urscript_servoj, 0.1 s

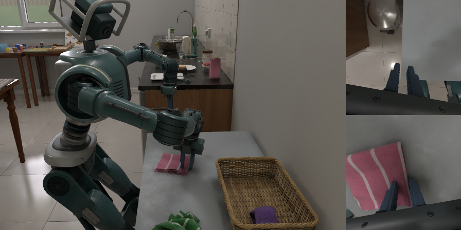R joints 80 32 -103 107 82 -75 3, 380 -89 774, -9 4 -100, 95 -29 -10, 24. L joints 95 71 -99 135 88 -86 53, 321 258 891, 0 0 -100, -18 -98 0, 16. Torso joints 339. Base. Camera 318 -1151 1395, 1 93 -36, 100 -1 -1
servoj([1.3911, 0.5536, -1.7917, 1.8665, 1.4232, -1.3011, 0.0596]) # right
rq_move(200) # right
servoj([1.6505, 1.2455, -1.7199, 2.3480, 1.5388, -1.4994, 0.9199]) # left
rq_move(219) # left
set_torso([0.339])
set_base([0.000, 0.000, 0.0000])

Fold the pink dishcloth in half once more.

servoj([1.3740, 0.5530, -1.7862, 1.8541, 1.4665, -1.2987, 0.0276]) # right
rq_move(223) # right
servoj([1.6520, 1.2449, -1.7188, 2.3474, 1.5409, -1.5008, 0.9197]) # left
set_base([0.000, 0.000, -0.0001])
